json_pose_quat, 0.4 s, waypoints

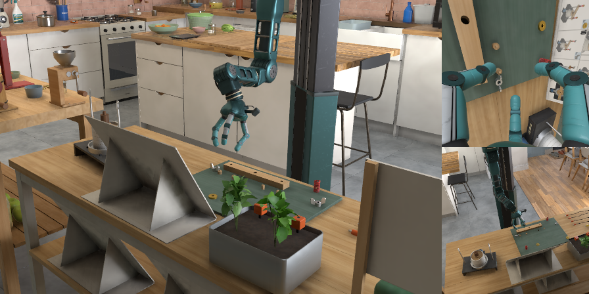R 330 286 123, 37 40 -84, 92 -4 39, 68, tips 0 -42 152, 37 21 152, -36 21 152. Base. Camera 778 1880 713, -24 -91 -34, -97 26 0
{"arm": {"position": [0.330, 0.286, 0.123], "rotation": [0.003, -0.662, -0.693, -0.285], "gripper": 0.068, "thumb": [0.000, -0.042, 0.152], "index": [0.037, 0.021, 0.152], "middle": [-0.036, 0.021, 0.152]}, "base": [0.000, 0.000, 0.000]}

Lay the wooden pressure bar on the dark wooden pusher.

{"arm": {"position": [0.270, 0.324, 0.077], "rotation": [-0.004, -0.488, -0.849, -0.202], "gripper": 0.067, "thumb": [0.000, -0.043, 0.152], "index": [0.036, 0.021, 0.152]}}
